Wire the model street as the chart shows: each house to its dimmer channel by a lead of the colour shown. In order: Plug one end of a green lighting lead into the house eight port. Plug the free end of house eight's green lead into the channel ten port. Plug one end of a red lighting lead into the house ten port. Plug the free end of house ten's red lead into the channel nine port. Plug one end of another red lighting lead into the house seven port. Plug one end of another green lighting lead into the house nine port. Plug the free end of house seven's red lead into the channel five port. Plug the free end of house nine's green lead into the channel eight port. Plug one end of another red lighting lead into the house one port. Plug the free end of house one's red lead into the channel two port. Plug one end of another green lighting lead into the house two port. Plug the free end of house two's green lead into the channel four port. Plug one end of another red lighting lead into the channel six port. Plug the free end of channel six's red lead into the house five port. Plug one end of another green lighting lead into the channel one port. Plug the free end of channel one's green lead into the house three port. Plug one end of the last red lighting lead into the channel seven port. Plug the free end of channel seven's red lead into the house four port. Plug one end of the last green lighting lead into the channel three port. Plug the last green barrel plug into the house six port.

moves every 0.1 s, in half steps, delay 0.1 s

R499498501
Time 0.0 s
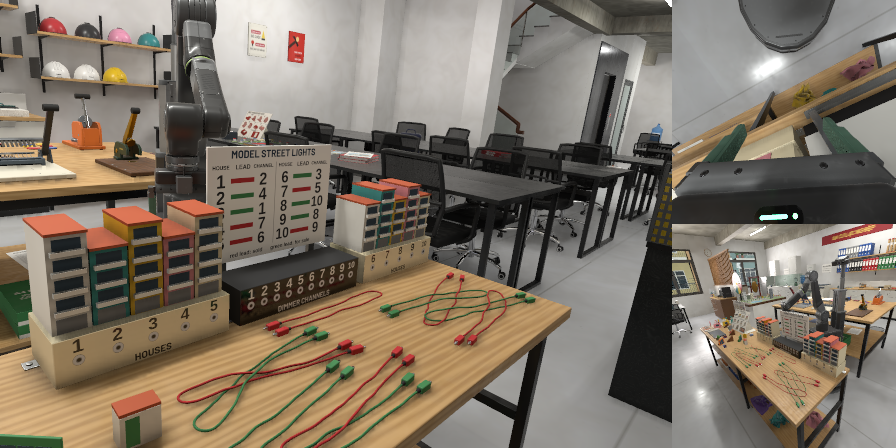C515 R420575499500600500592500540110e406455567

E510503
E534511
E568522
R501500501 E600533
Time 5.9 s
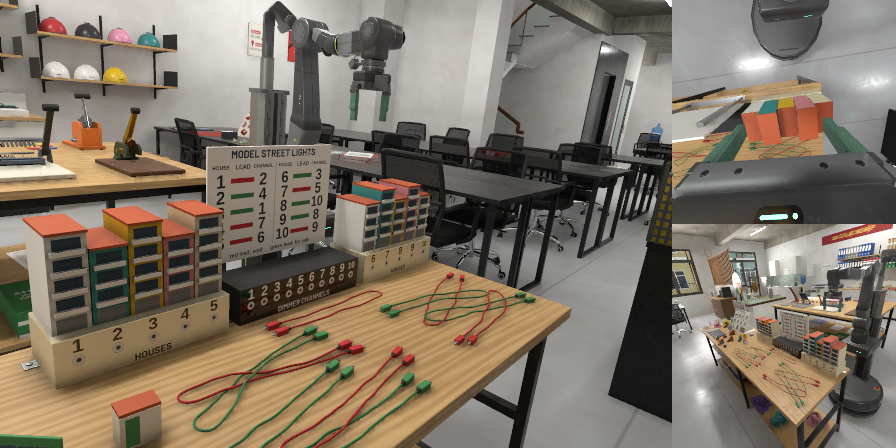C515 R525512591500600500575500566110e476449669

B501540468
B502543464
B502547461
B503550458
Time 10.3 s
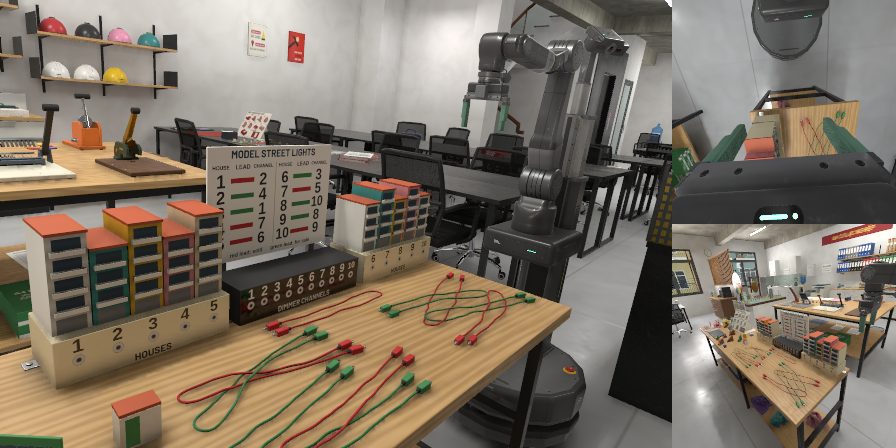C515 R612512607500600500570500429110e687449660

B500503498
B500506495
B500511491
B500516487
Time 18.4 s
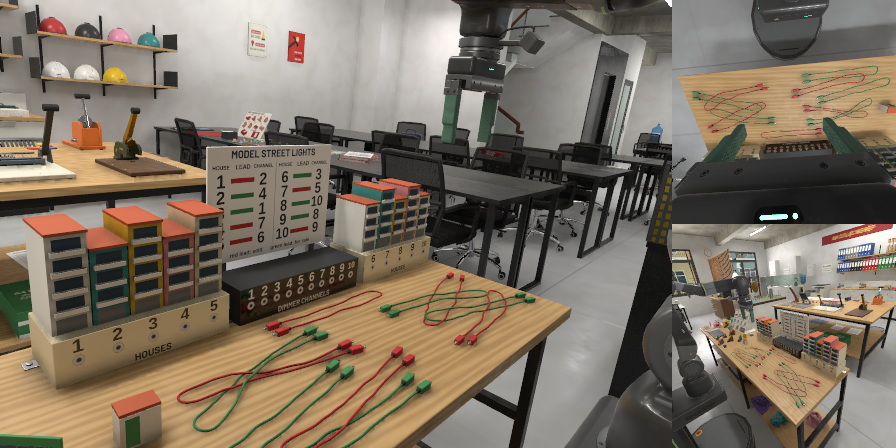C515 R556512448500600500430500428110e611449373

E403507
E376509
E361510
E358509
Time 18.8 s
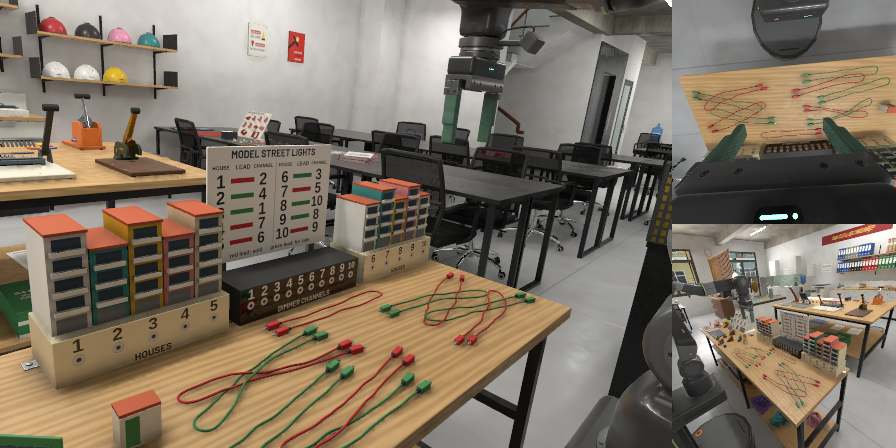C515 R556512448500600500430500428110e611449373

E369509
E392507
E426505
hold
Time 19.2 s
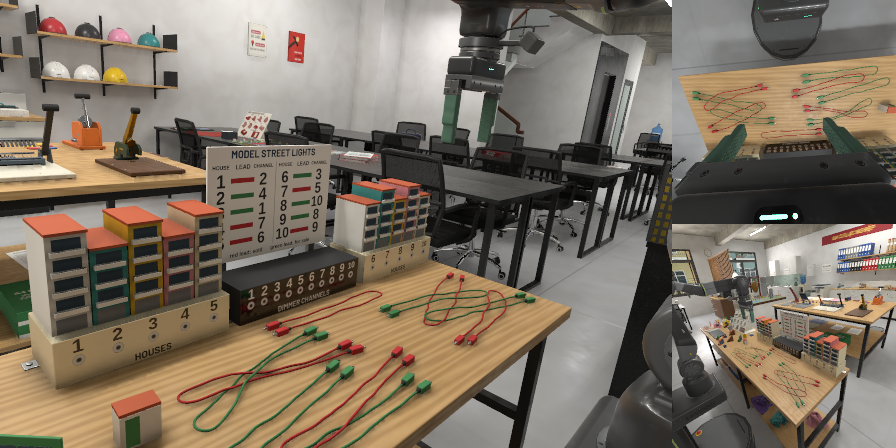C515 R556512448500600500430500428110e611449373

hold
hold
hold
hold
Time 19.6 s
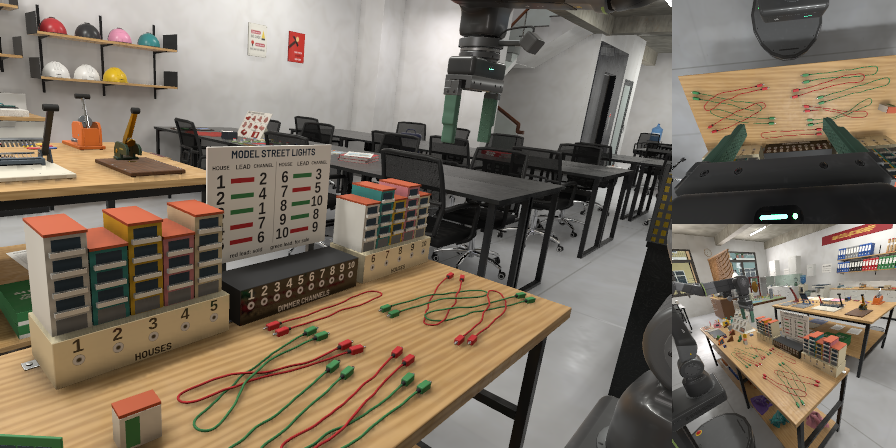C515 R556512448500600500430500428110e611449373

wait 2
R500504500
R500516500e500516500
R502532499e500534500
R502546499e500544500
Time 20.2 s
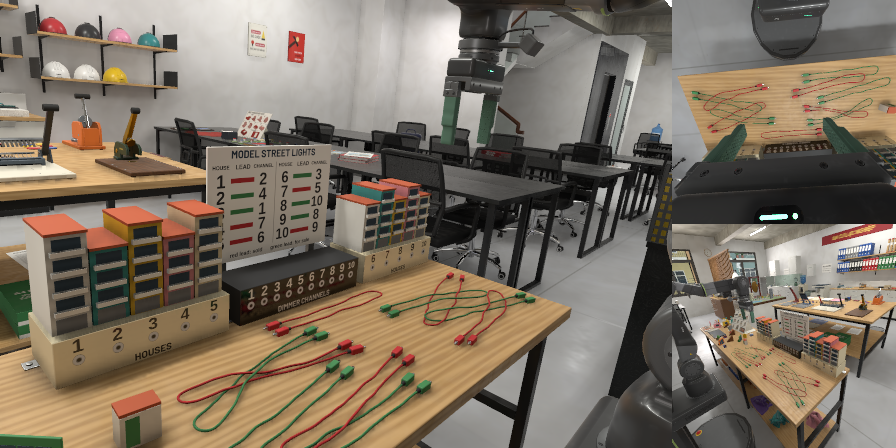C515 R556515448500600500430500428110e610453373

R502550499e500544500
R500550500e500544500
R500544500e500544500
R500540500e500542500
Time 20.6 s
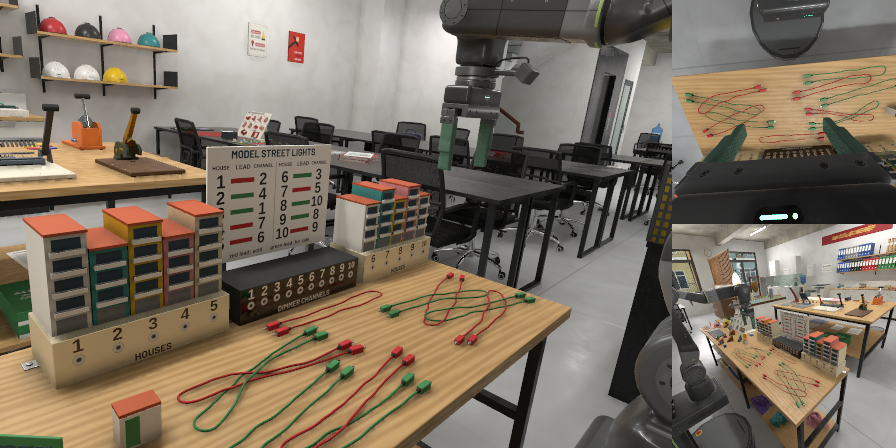C515 R556524448500600500430500428110e610460373

R500534500e500542500
R500520500e502534499
hold
hold
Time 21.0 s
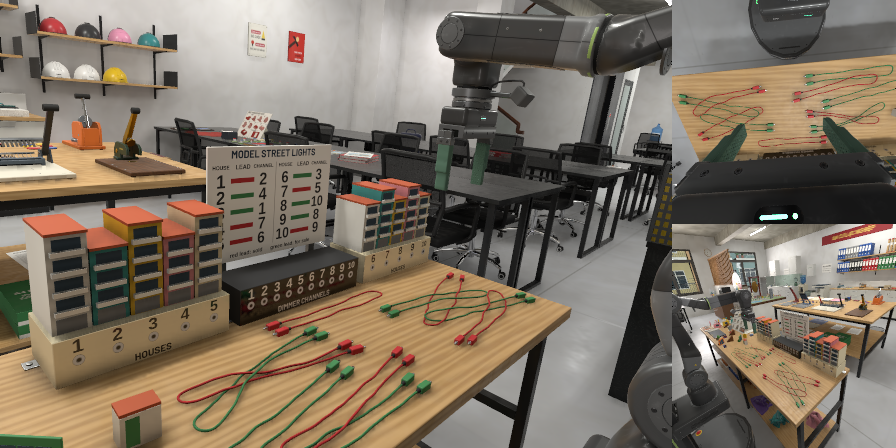C515 R556531448500600500430500428110e610469373

R500500497
hold
R502500499500500500460
R499512506501494502460
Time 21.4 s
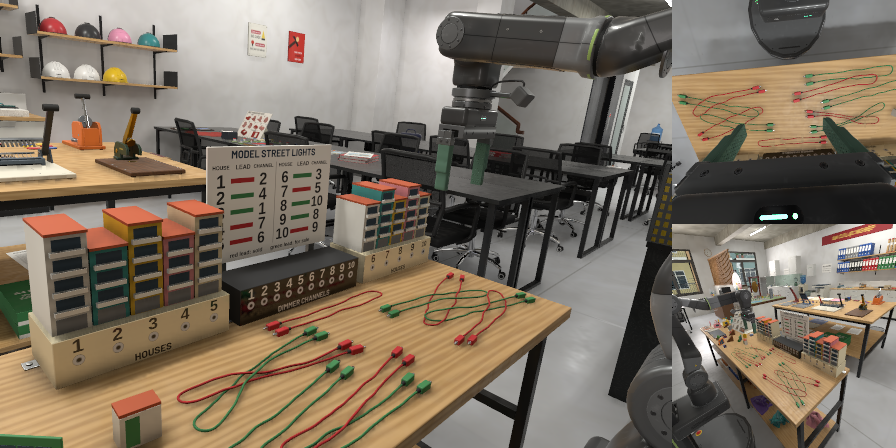C515 R556531448500600500430500428110e611469373

R497530515504484505460
R491558530506468508500
R485584543508452514460
R482604551511440520460
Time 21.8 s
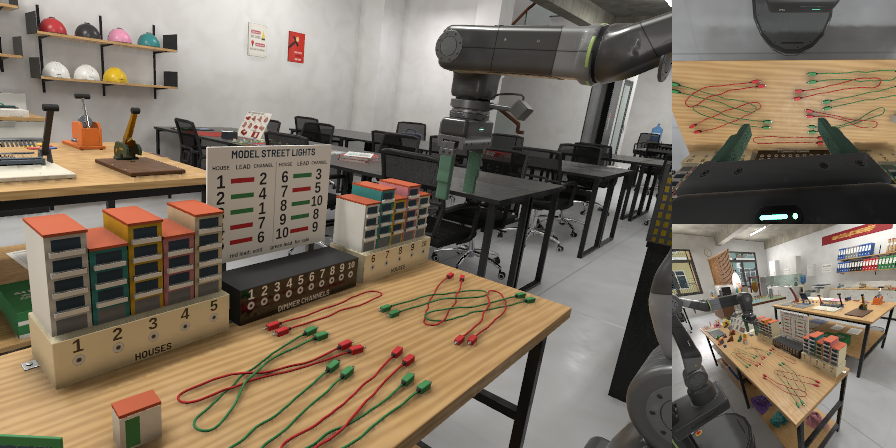C515 R555538451497600502440500420085e609469374

R483610552510436522460
R483612552508436522474
R481612553505434522500
R480610552503434523500
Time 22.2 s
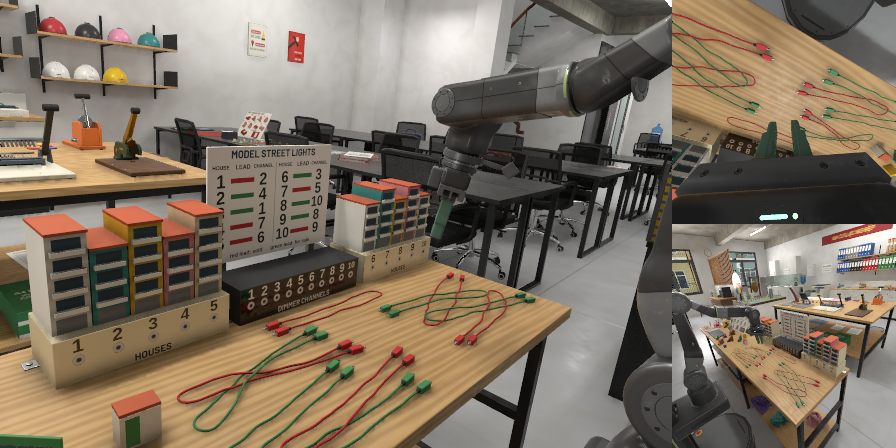C515 R551564463478598502487499401020e600471388

R483610549499434524500
R483604552496434524500
R480598562495436522500
R481580566493440521500
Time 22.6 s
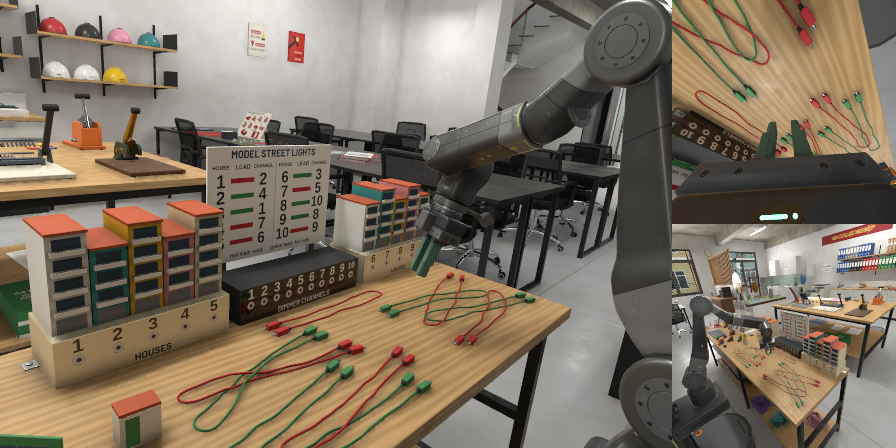C515 R547584473466593488529499404020e592477407

R481556566493448516500
R485532555494462512500
R490516536496476508500
R497506518498486504500
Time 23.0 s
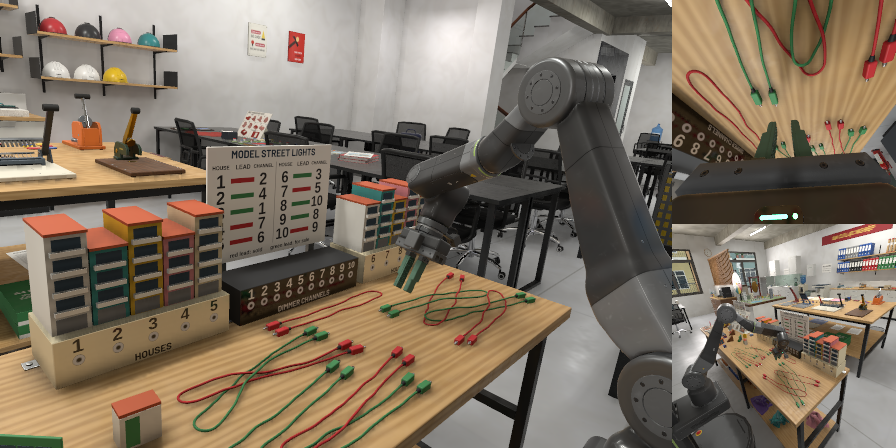C515 R544598487463588470562499422020e585492431

R498502507
R498500501
hold
hold
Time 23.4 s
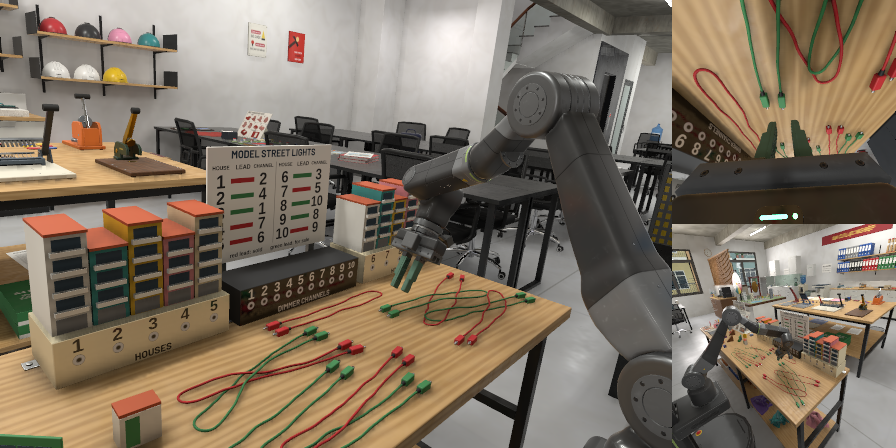C515 R543599490463587466567500426020e584495435

hold
hold
hold
R502496496
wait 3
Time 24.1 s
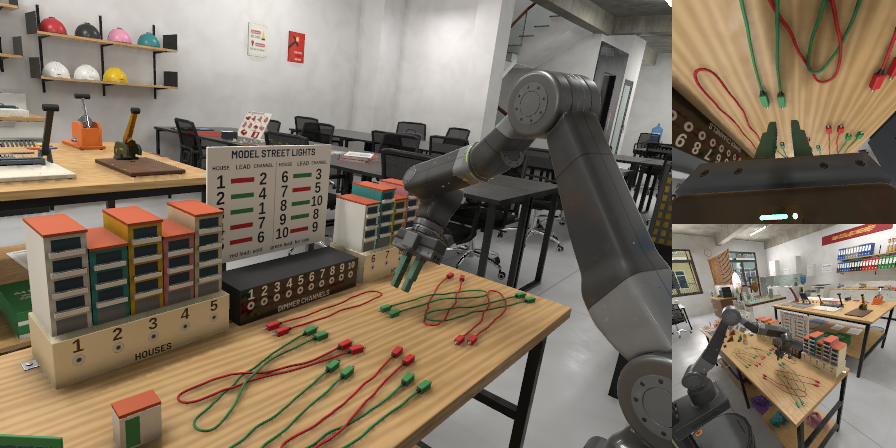C515 R543598490463587467567500426020e584495434

R493522495
R490546490500498500500
R490560490
R494556492
R496544495
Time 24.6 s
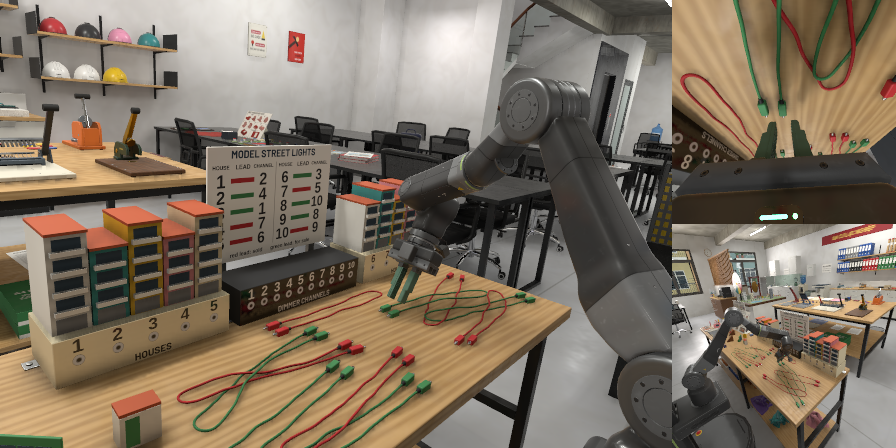C515 R541608489463587466568500426020e581499438

R500528497
R502512499
hold
hold
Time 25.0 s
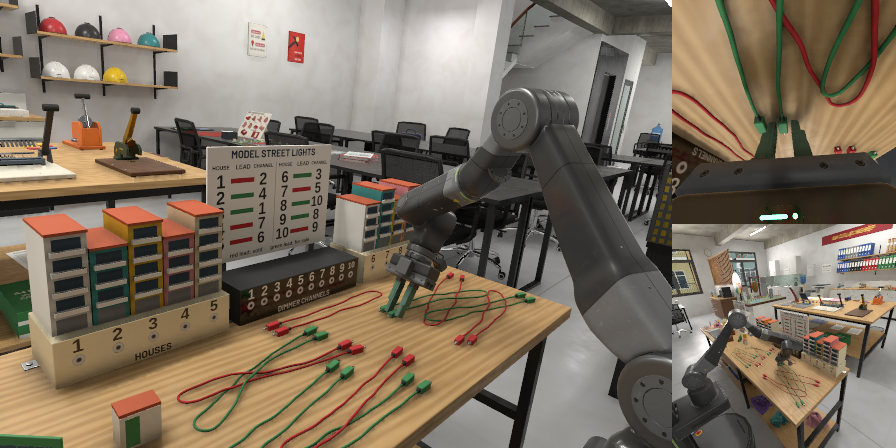C515 R541614489463587466568500426020e580501440

R500498497500500500480
hold
hold
hold
hold
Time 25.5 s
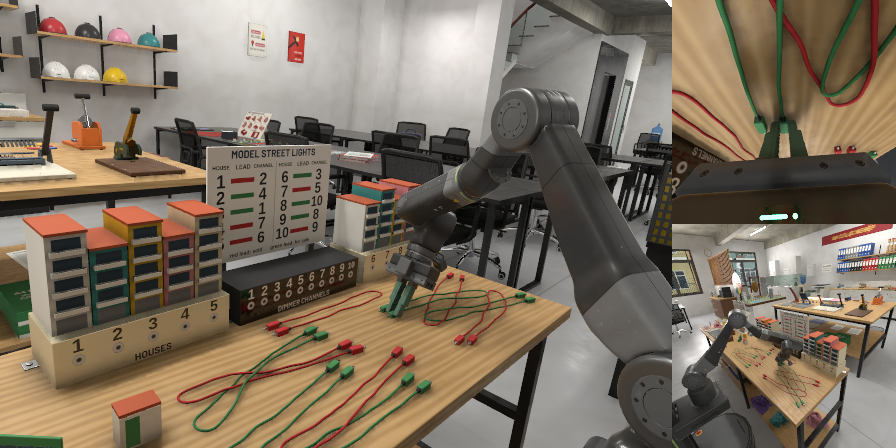C515 R541614488463587466568500426012e580501440

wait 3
R499474498
R500446500500506500500
R499412506501526502500
R504396517501546502500
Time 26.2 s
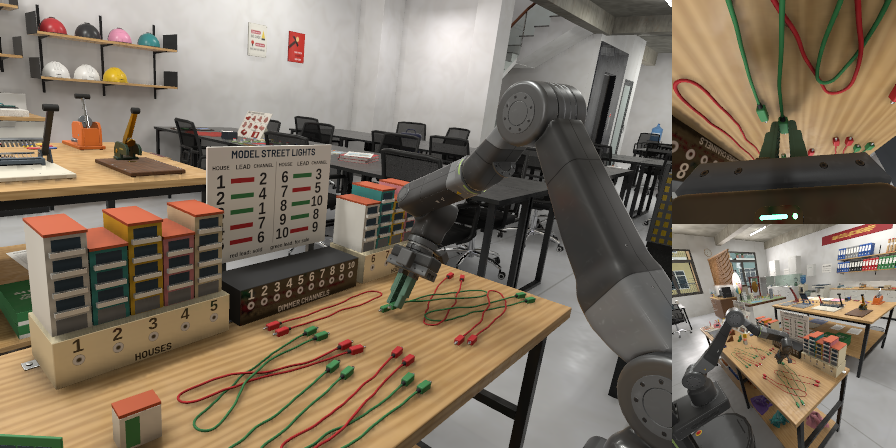C515 R541606489462587467565500424012e581498437

R516398546500556500500
R530420576498560501500
R542454600498562501500
R549480615500564500500
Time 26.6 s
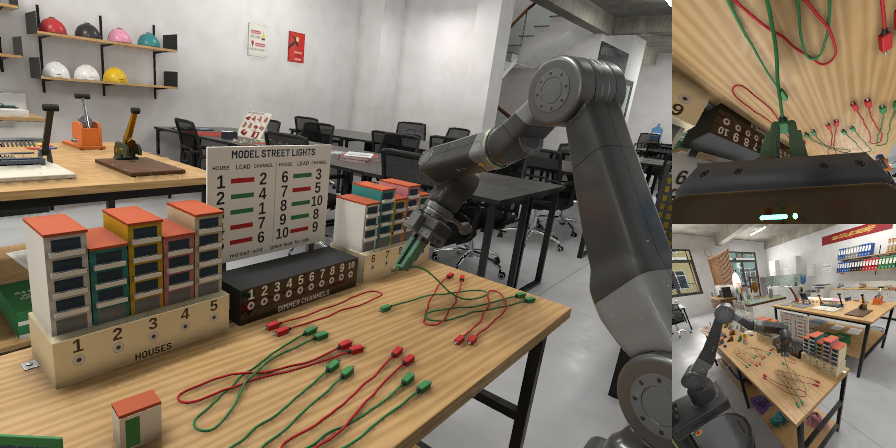C515 R547587504451586488523500403012e591490431

R552494620500564500500
R554498621503564500500
R554502621503562500500
R550508619503562500500
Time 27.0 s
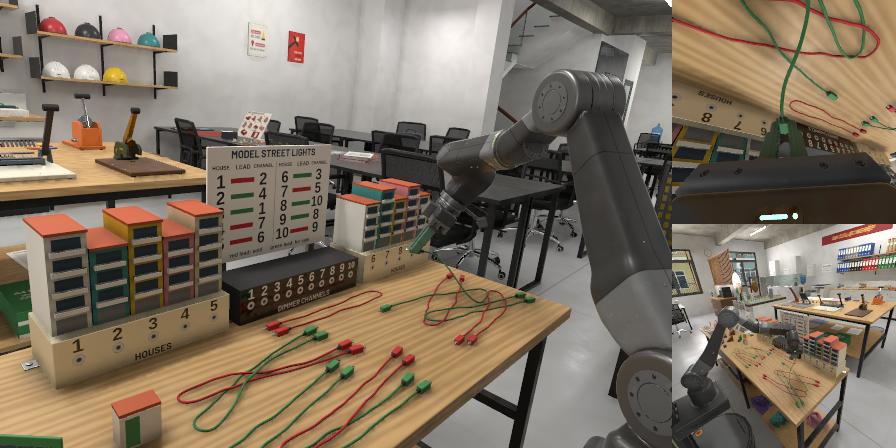C515 R558586530451586511477499403012e595495439

R540530614502564499500
R525552601502562499500
R501572571503552500500
R483576542503538500500
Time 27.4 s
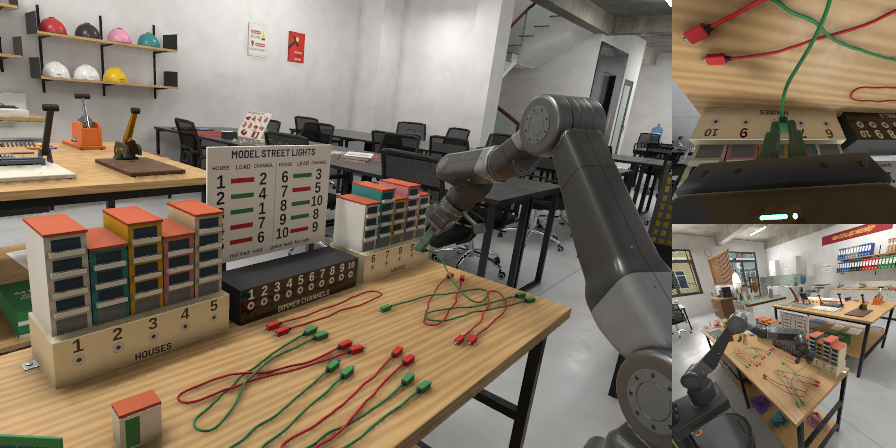C515 R563596551460586531438499422012e593505448

R479558522502522499500
R483536514
R489516506
R493506501
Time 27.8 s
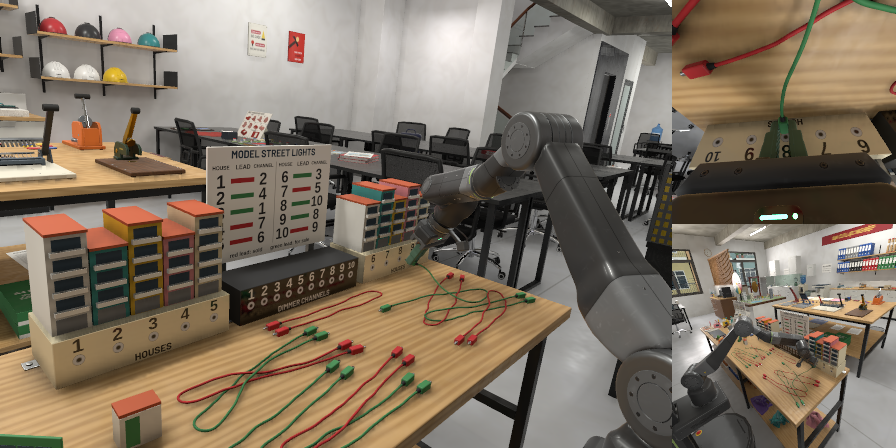C515 R560605555464586535430500428012e590510452

R497500500
hold
hold
hold
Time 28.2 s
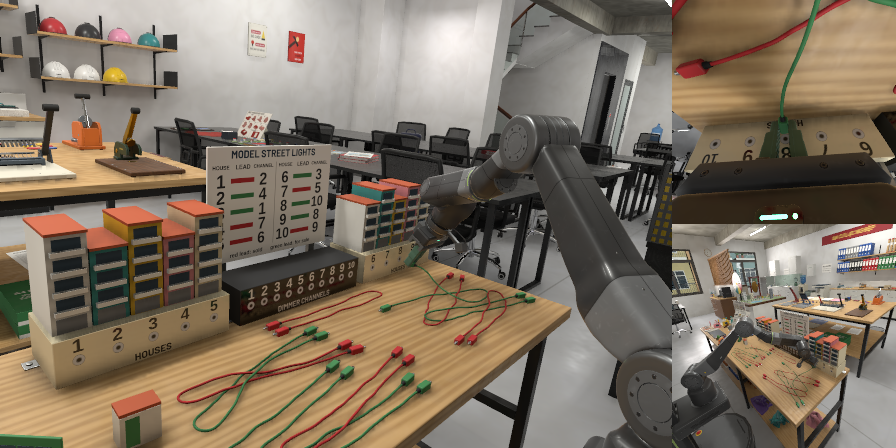C515 R560606555464586535431500428012e589511453

R494496502
R489494509
R486494511
R488496510
R488498510
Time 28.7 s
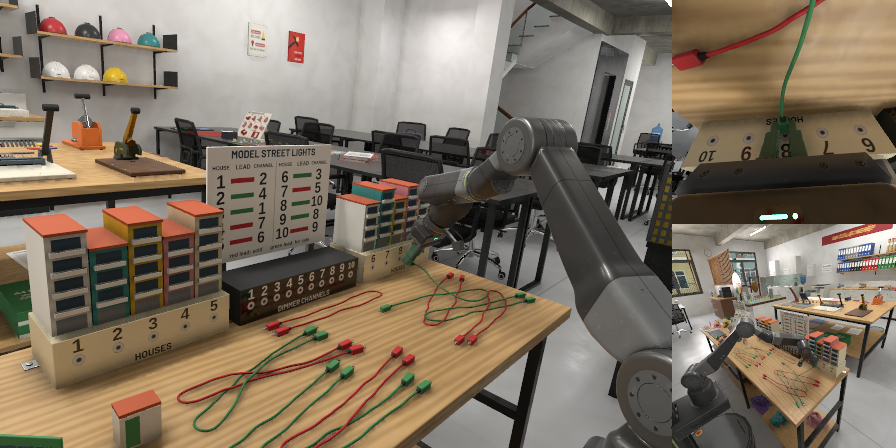C515 R558605557464586535431500428012e588512453

R488500510
R484498513
R481498515
R481498515
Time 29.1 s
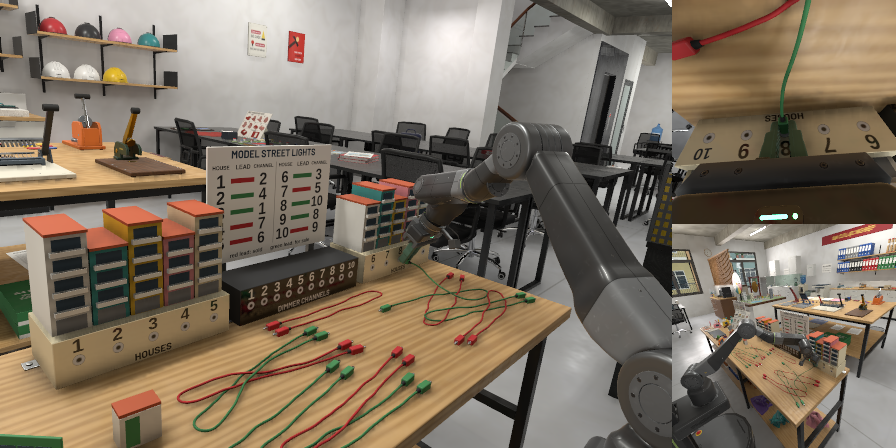C515 R556605559464587534431500428012e587515455

hold
R488498510
R488498510505500503500
hold
hold
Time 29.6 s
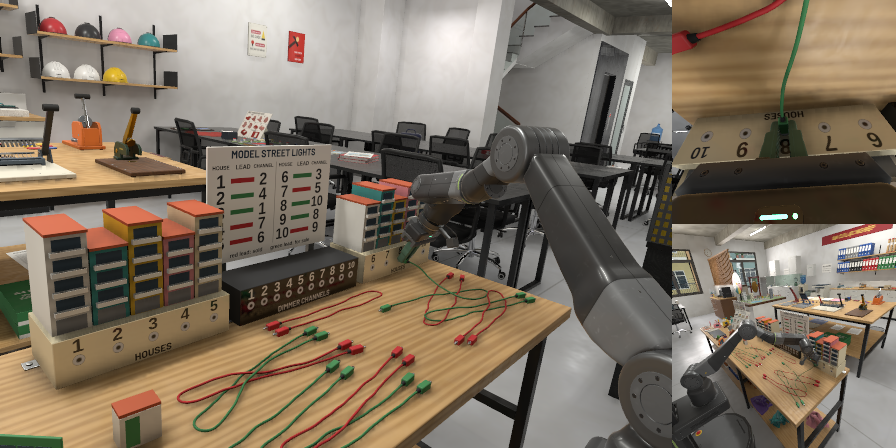C515 R555605560464587534431500428012e586516455

R494498502
R502498496505500503510
R502498493504500502508
R501498494501500502500
hold
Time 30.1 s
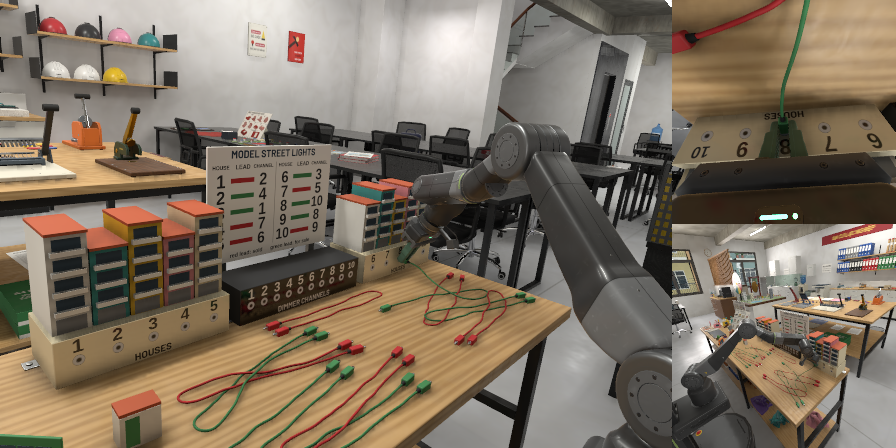C515 R555605559464586535431501428022e587514455

R503492498
R508474491
R512452477500494500500
R508434450500468500500
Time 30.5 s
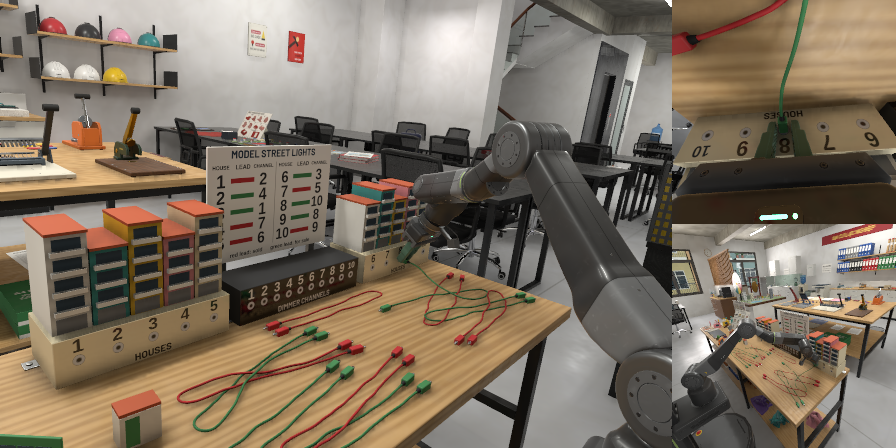C515 R556603559463586536431500428020e587513454

R496432418500440500500
R478454392500422500500
R459484376499412498500
R449502369499408498500
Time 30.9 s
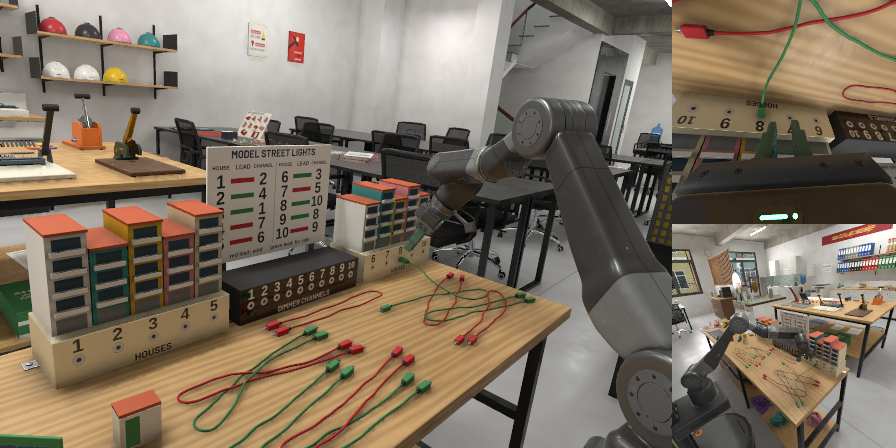C515 R555591544453586520461501408020e592503446

R449508366500410500500
R453512368500410500500
R458518375497412500500
R465522392497424500500
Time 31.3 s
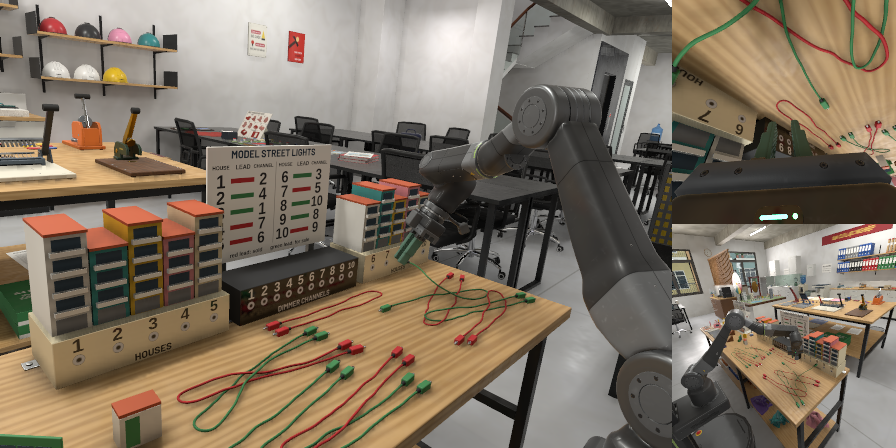C515 R544593514452587484533501406020e586499440

R471522413499438498500
R481516441500458500500
R488512463500476500500
R497506480500488500500
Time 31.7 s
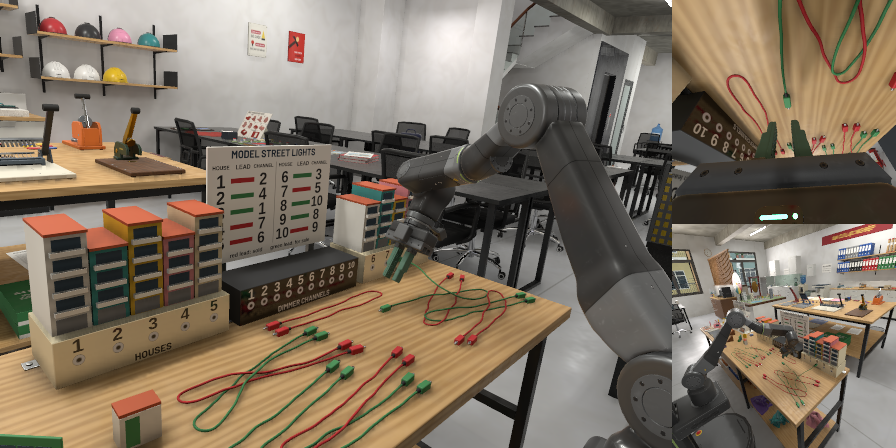C515 R539597499462587468565501424020e582499439

R497502490
hold
hold
hold
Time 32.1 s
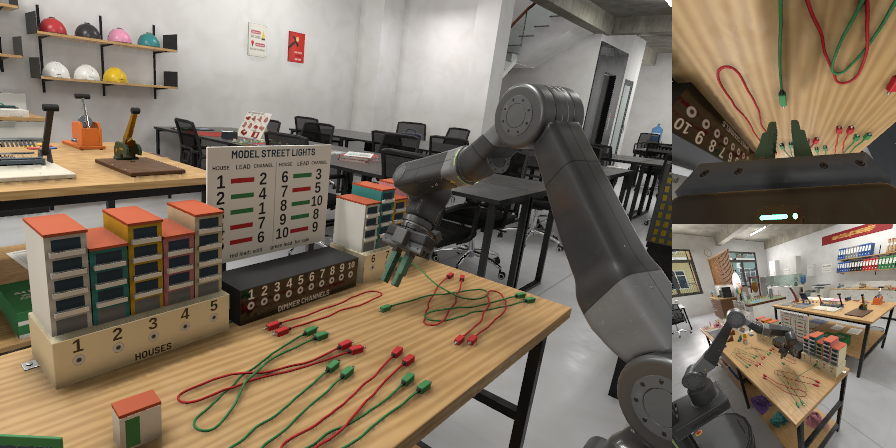C515 R538598496464587466569501428020e581499439

R498522494
R495546491499500498500
R494560492
R496556495
R499544496
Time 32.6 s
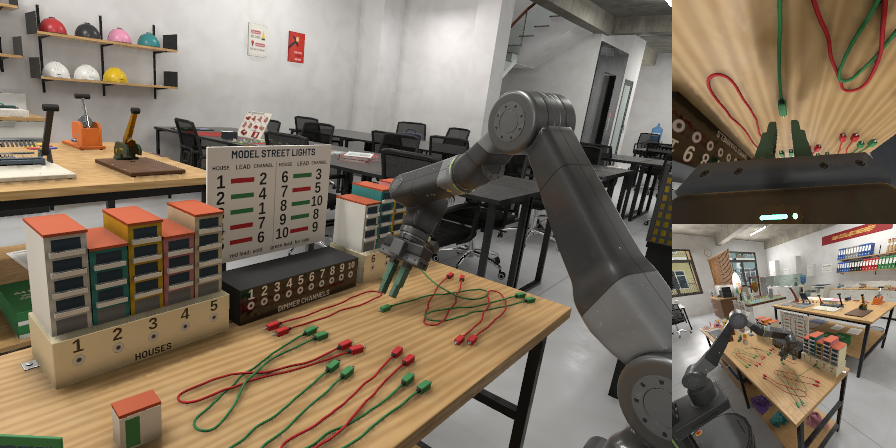C515 R537608495464587465569499428020e578504442

R500526497
R500512497
hold
hold
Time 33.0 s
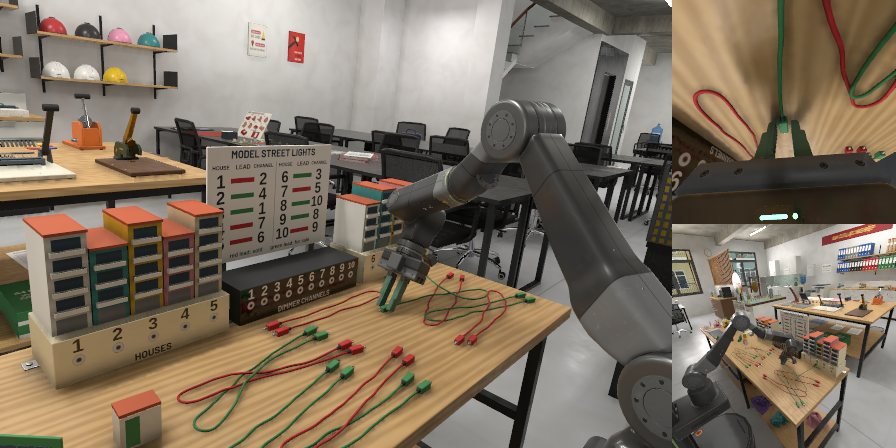C515 R537614495464587465569500428020e578506443

R502498499500500500480
hold
hold
hold
hold
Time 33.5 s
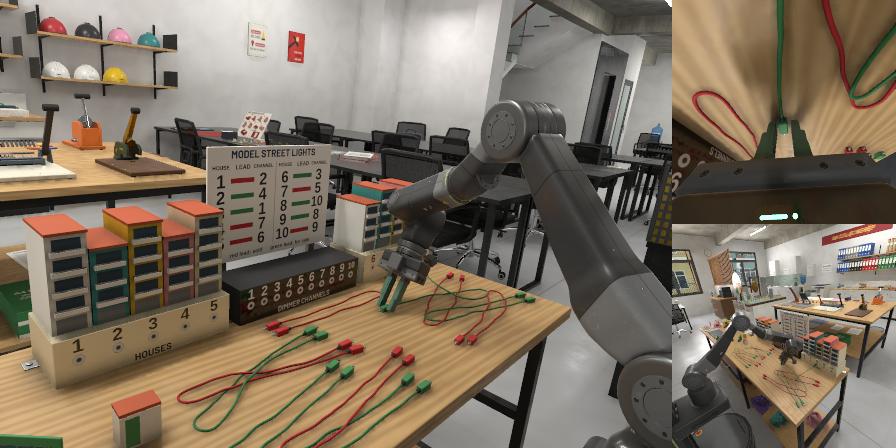C515 R537614495464587465569500428012e578506444

hold
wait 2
R499472498500502500500
R497446500500510500500
R495434504501540502500
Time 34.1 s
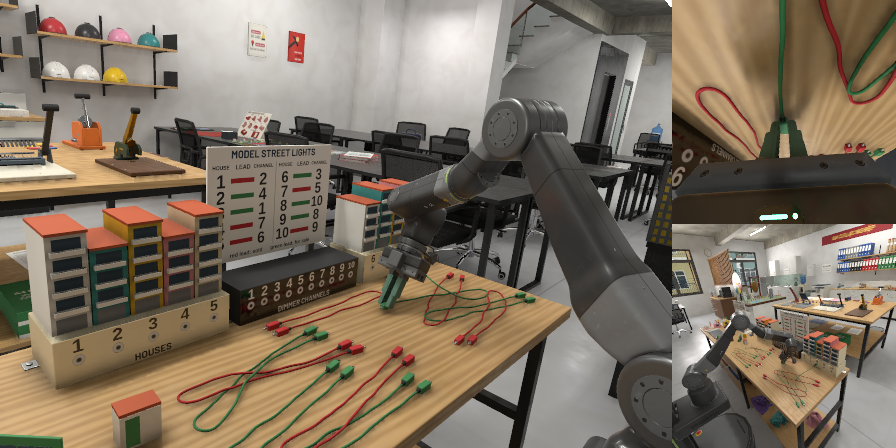C515 R537610495464587465568499427012e578505443

R493438511500568500500
R491438520500582500500
R485446530500586500500
R477464542501586502500
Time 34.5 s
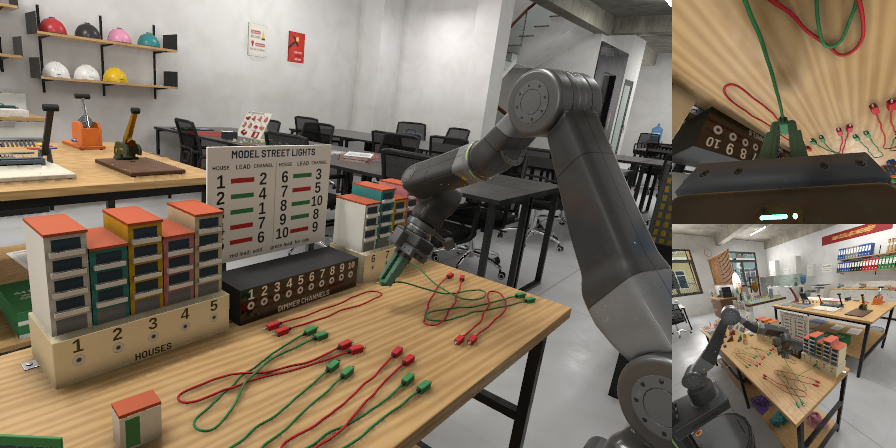C515 R535596500451586491517499402012e584492431

R471486554501586502500
R471508557500588500500
R474524551502586499500
R477534542503578500500
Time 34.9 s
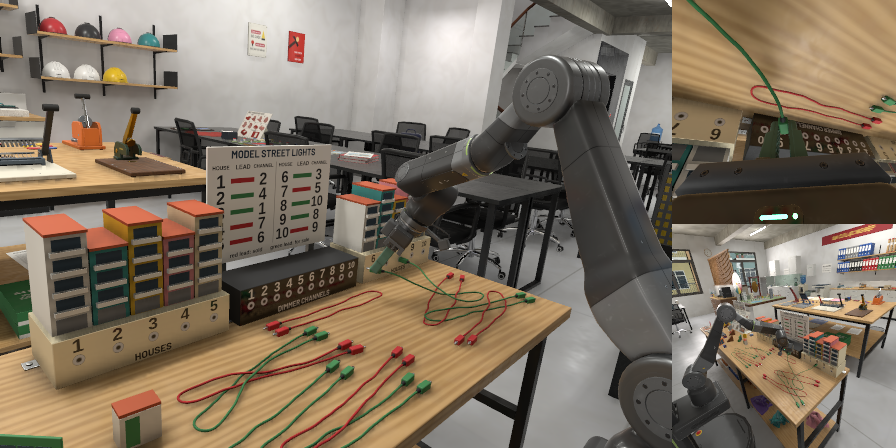C515 R529597511455586522456500410012e580491427

R478542533503564500500
R479538525502538499500
R481530518500514500500
R489516512
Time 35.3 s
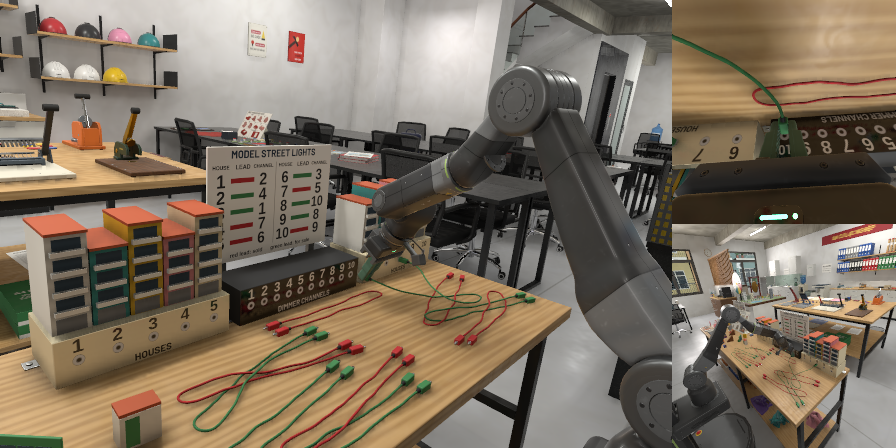C515 R525604517464586535431500428012e574494428

R494508505
hold
hold
hold
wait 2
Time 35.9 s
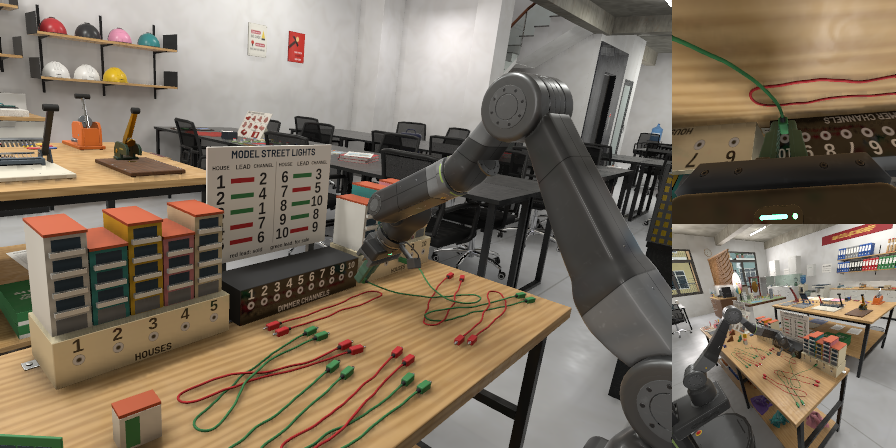C515 R523605518463586535431500428012e572497430

R495496504
R490496510
R489498512
R489498512
R489498509500502500500
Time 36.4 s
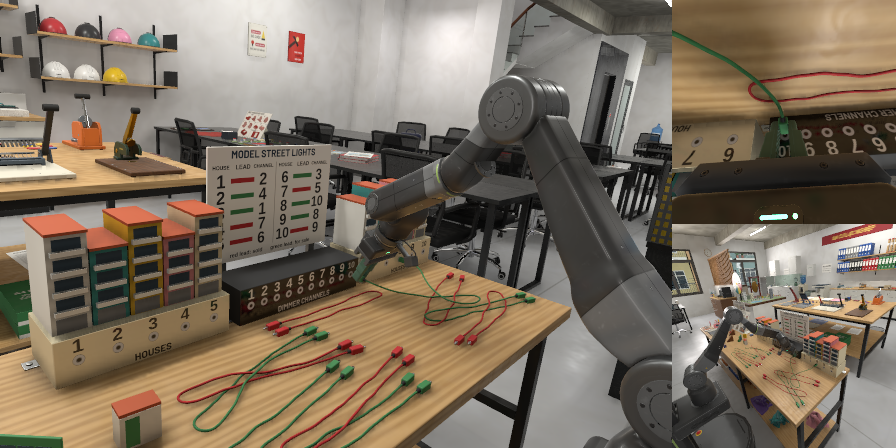C515 R522605520463586535431500428012e571498431

R488498510
R484498513
R483498517
R483498517
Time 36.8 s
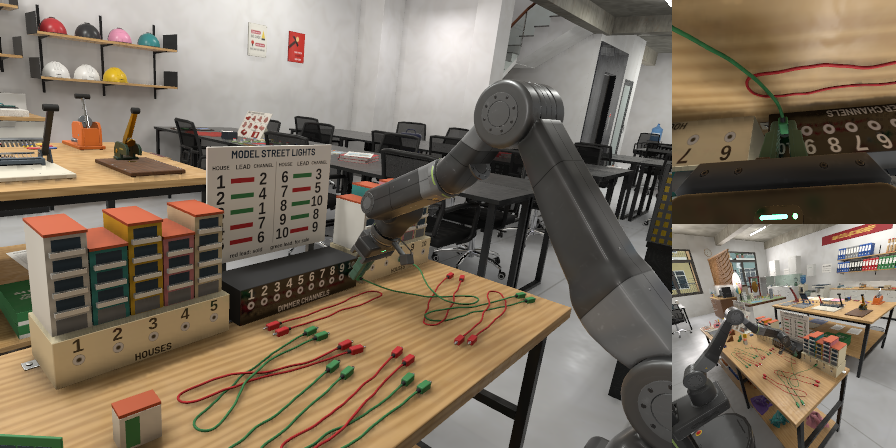C515 R520605522465587534430500428012e570500433

R487498513504500502500
hold
hold
hold
R497498503
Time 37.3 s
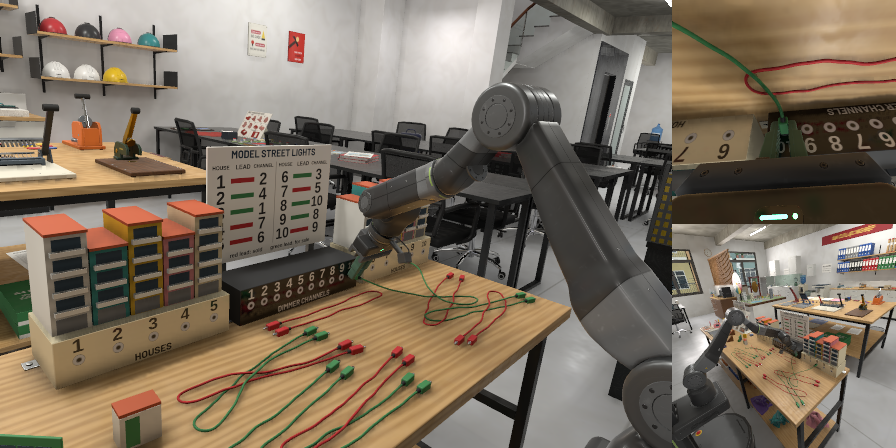C515 R519605523465587534430500428012e569500433

R503498497504500502510
R503498495503500503508
hold
hold
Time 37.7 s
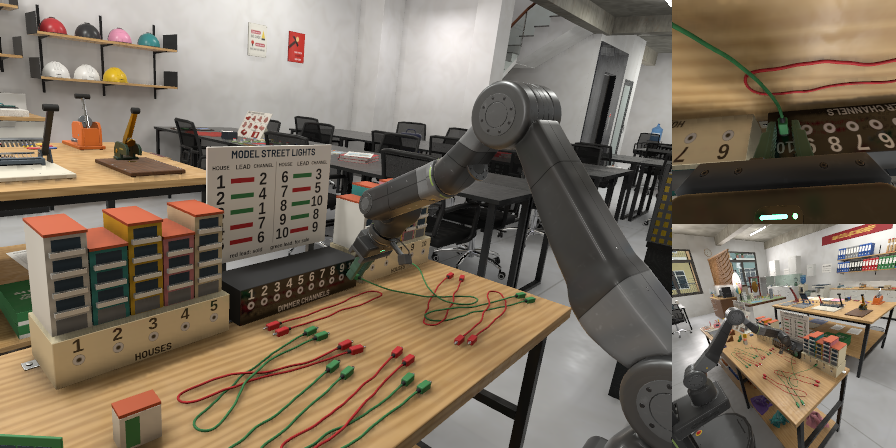C515 R519605522464586535430500428022e570499432

R503494497
R509476492
R521454488500504500500
R547434495500524500500
